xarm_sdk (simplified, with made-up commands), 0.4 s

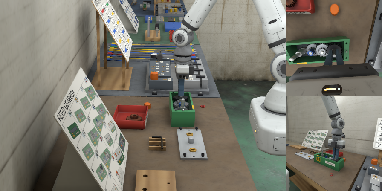R 436 -132 72, 0 0 -100, 10 -99 0, 11. Base. Camera 408 1660 672, 9 -94 -33, -99 -10 1
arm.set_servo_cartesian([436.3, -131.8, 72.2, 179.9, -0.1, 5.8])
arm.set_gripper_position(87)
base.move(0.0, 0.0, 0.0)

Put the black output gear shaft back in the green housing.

arm.set_servo_cartesian([436.4, -131.8, 72.1, 179.9, -0.1, 5.8])
arm.set_gripper_position(172)
base.move(-0.2, 0.0, 0.0)
